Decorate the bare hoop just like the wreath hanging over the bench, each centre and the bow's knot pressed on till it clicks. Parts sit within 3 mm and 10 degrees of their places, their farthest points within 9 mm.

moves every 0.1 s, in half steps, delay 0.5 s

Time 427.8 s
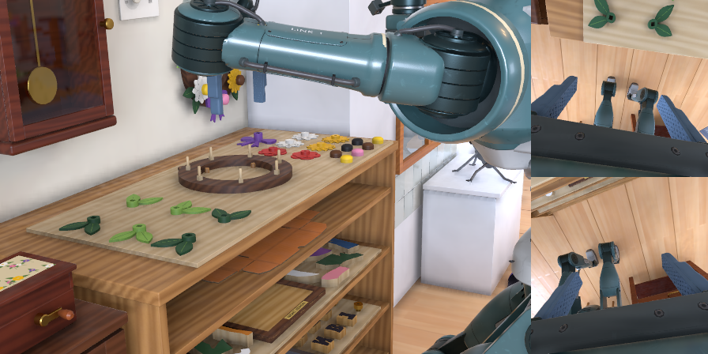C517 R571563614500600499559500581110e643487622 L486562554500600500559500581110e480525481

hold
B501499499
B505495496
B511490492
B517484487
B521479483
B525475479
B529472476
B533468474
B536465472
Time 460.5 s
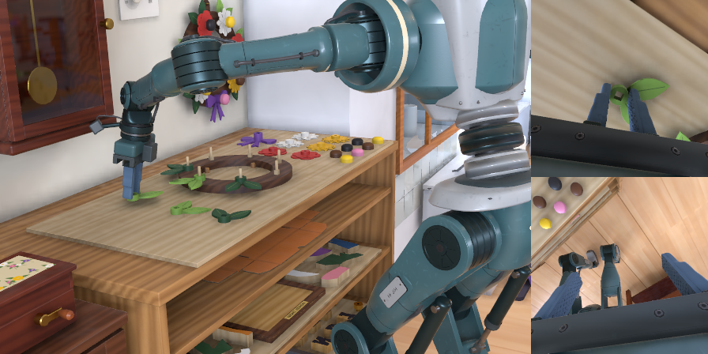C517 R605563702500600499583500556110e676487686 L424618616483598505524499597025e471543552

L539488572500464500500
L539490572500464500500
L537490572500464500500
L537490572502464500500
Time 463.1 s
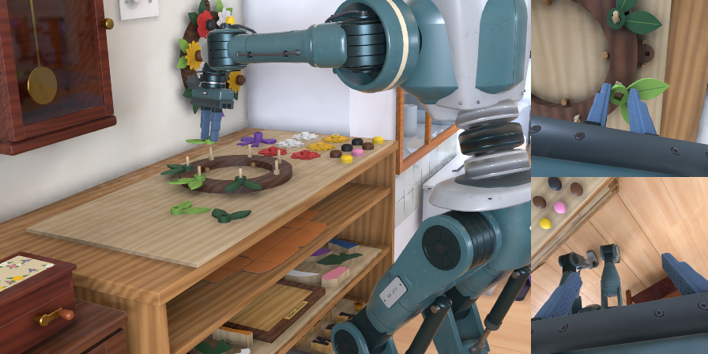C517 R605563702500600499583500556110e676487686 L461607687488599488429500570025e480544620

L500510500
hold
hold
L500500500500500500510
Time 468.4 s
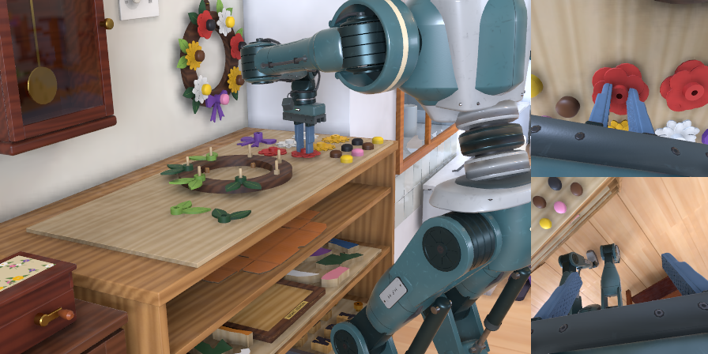C517 R605563703500600499583500556110e676488685 L523620706500600500429500570022e497554637

L400492446500508500500
L400496446498508500500
L400496446498508500500
L400496446500508500500
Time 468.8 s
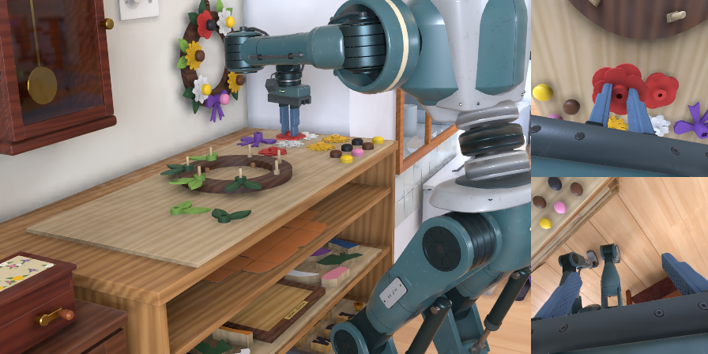C517 R605563702500600499583500556110e676488685 L511608699500600500431500572022e488547630

L400494446500508500500
L400496446500508500500
L400496446500508500500
L400498446500506500500e486492453
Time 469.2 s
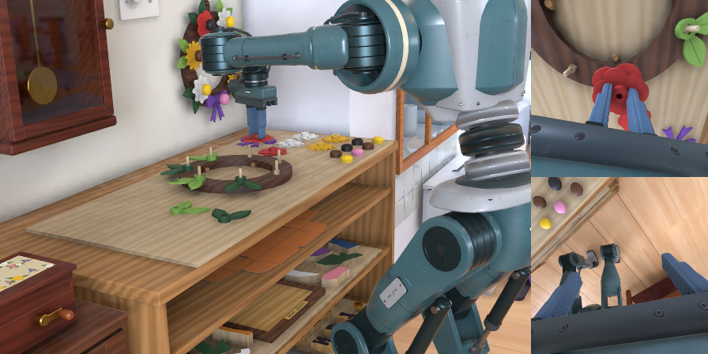C517 R605563703500600499583500556110e676488685 L489606688500600500435500576022e477545616

L406502450500504500500e489492466
L430510463
L459516476498502502500
L482508491
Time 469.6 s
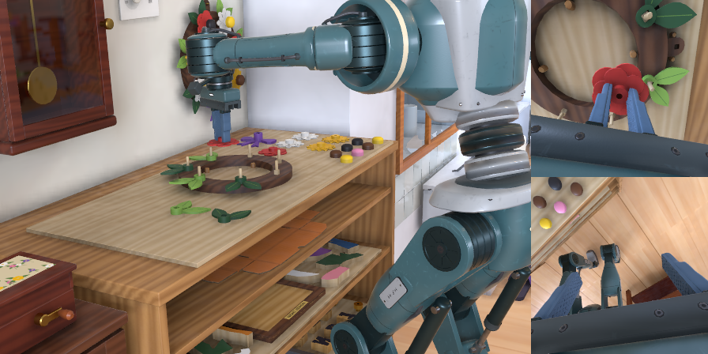C517 R605563703500600499583500556110e676488685 L468605676501600500440500580022e471545603

hold
hold
hold
L500506500
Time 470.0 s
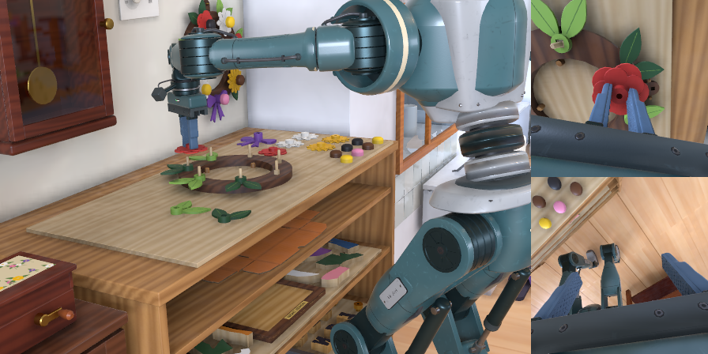C517 R605563703500600499583500556110e676488685 L451606667501600501442500581022e469544595

L500514500502500500500
L500524500
L500530498
L500532500
L500530500
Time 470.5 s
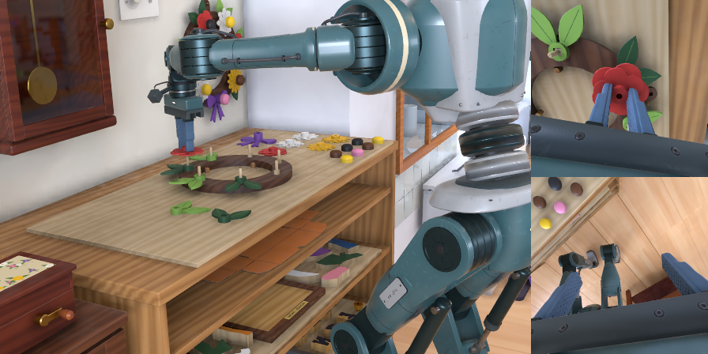C517 R605563703500600499583500556110e676488685 L449607666500600500442500582022e468544594

L500518500
hold
L500502500
hold
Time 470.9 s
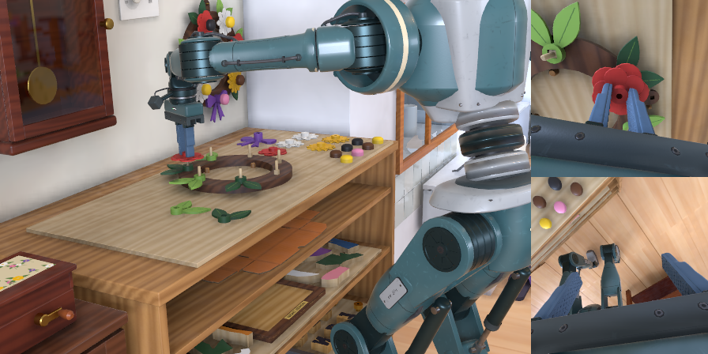C517 R605563702500600499583500556110e676488685 L449612666501600501442500582022e469546594

L500502500500500500510
L500502500500500500508
hold
hold
L500500500500500500516
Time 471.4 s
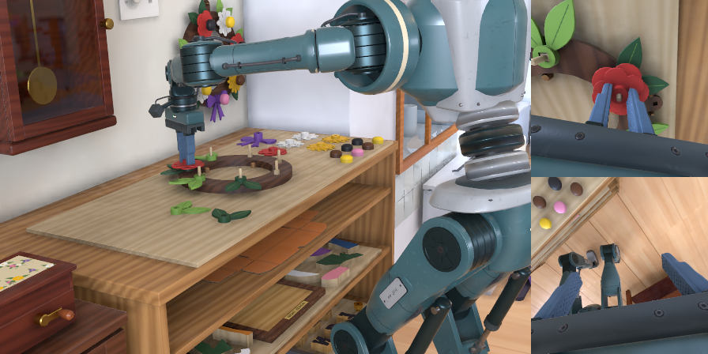C517 R605563702500600499583500556110e676488685 L449616666500600501442500582022e469548595

L502484500
L506464500
L526446505
L552438508
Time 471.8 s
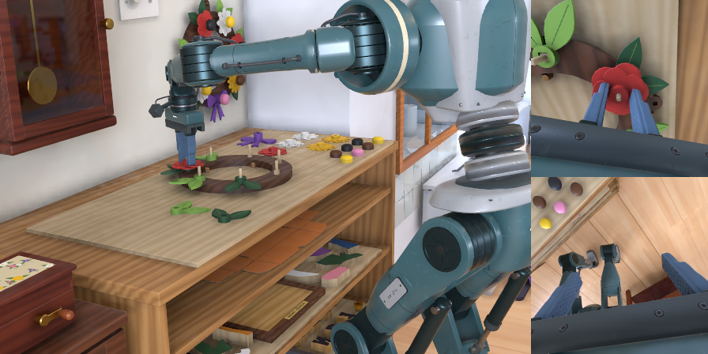C517 R605563702500600499583500556110e676488685 L449616666500600501442499582030e469548595

L579444511
L595456512
L603468512
L605472514
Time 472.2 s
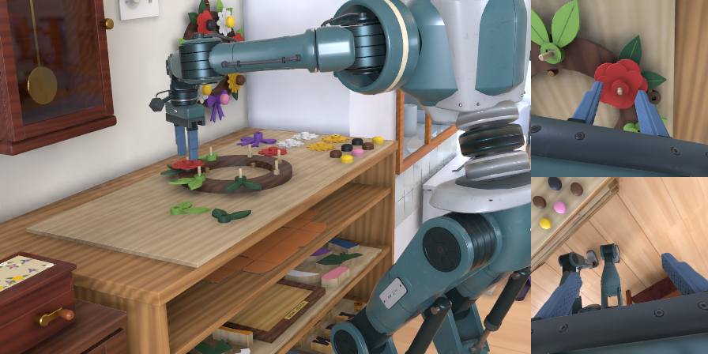C517 R605563703500600499583500556110e676488685 L450611666500600501442500582046e469546594

L605474514
L599474514498498500500
L579480511
L552488506500500498500
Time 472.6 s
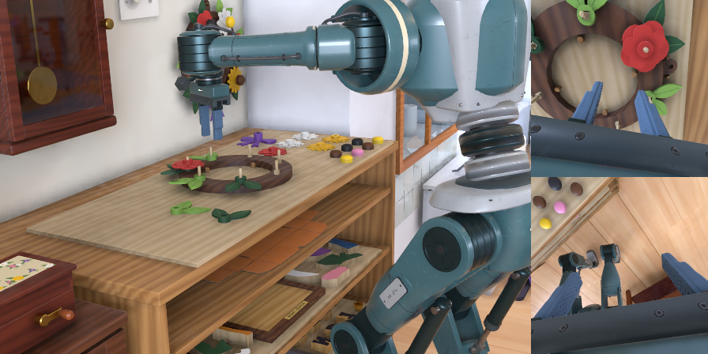C517 R605563702500600499583500556110e676488685 L468600669500600501443499582046e468542593

L526494503
hold
hold
hold
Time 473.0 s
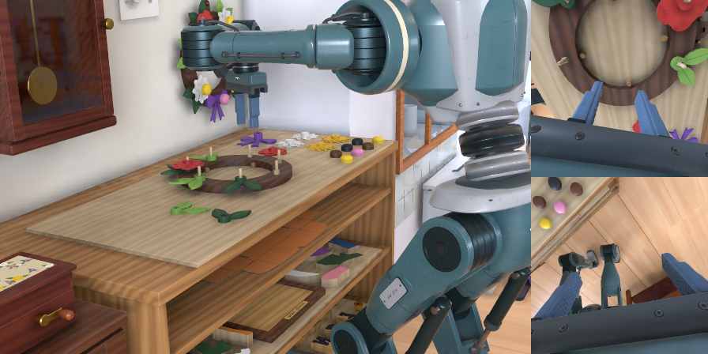C517 R605563703500600499583500556110e676488685 L489594671499600500442499581046e469540598

B500501504
B499503515
B498505530
B496508546
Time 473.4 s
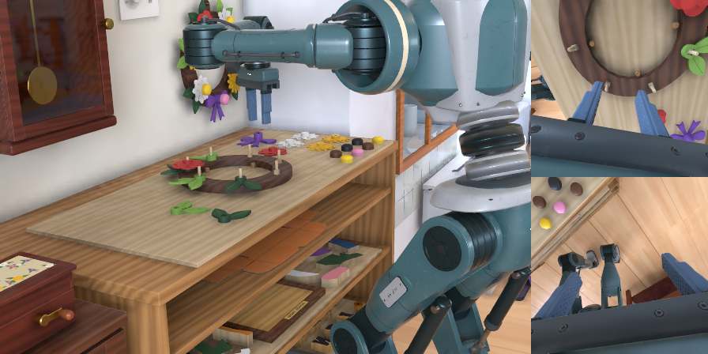C517 R605563703500600499583500556110e676488685 L494593672500600500442500581046e470539601

B495510558
B495512566
B495512571
B495512571
B495511567
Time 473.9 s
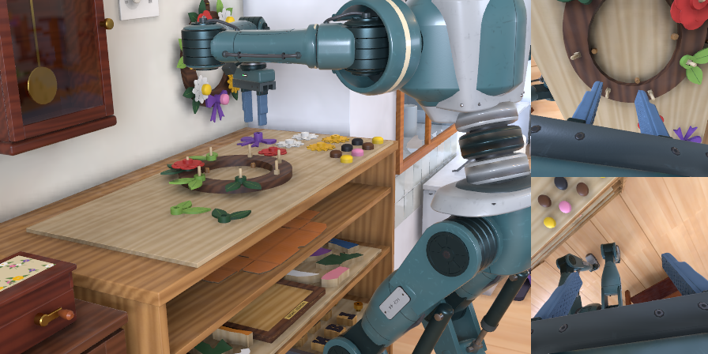C517 R600563702500600499580501560110e671488688 L490593667500600500439500579046e469539594

B495510559
B496508548
B498506534
B499503518
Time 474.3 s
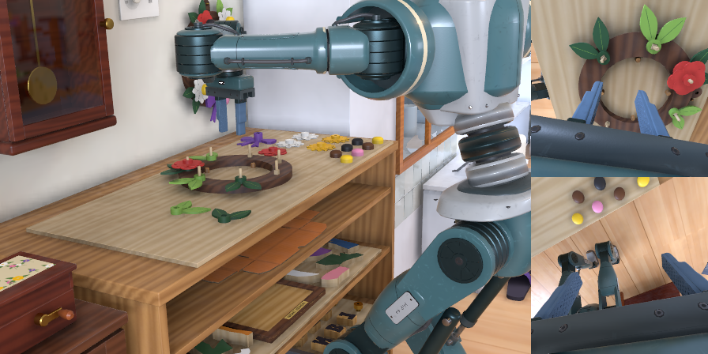C517 R578563696500600499568500574110e651488695 L477593640500600500425500566046e470539566

B500502509
B501503515
B503505531
B504508547
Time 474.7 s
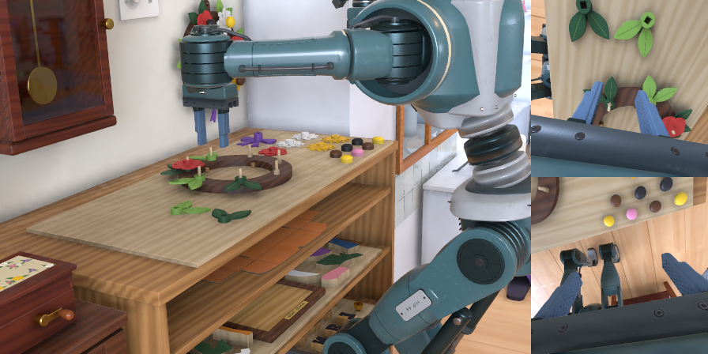C517 R559563686501600499554500584110e630488699 L469593614500600501414500552046e476539539

B504510559
B504512567
B504512571
B505512571
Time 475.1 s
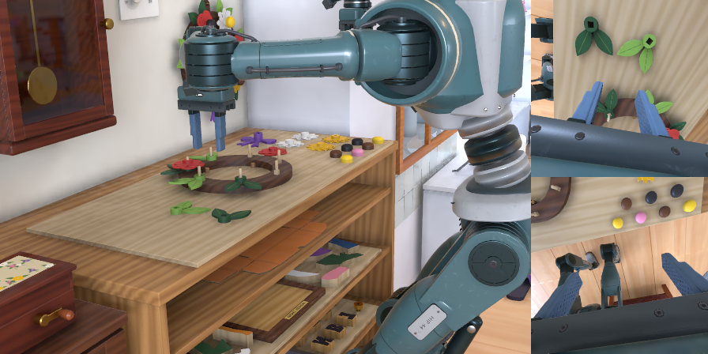C517 R554563684500600499549501587110e624488699 L468593607500600500412500548046e477539532

B505511567
B504510559
B503508548
L502500500 B502506534
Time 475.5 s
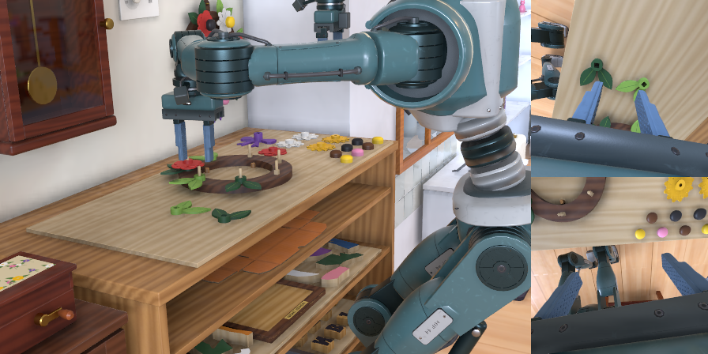C517 R535563673501600499535500594110e602488700 L462593583500600500405500532046e485539511

B501503518
hold
hold
hold
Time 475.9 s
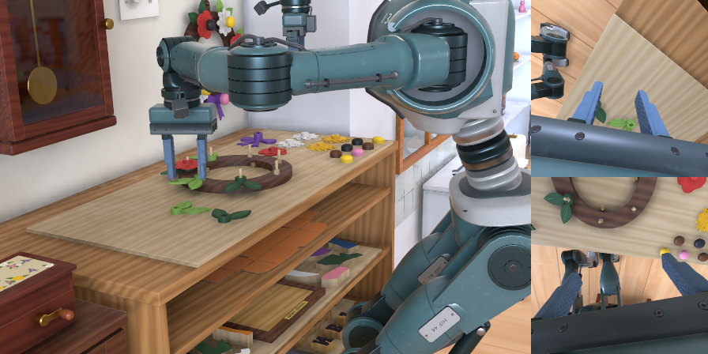C517 R515563656501600500515500599110e576488696 L462593554500600500401500513046e498539488

hold
hold
R500500502
R498498506500502502500
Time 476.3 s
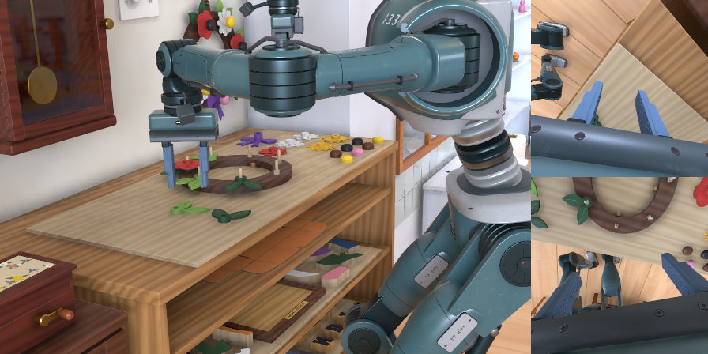C517 R510563650501600500509500600110e568488694 L463593544500600501400500507046e504540481

R497496512498508502500
R493496522496512504500
R491496532494516506500
R490494540494522506500
R490496546492526508500
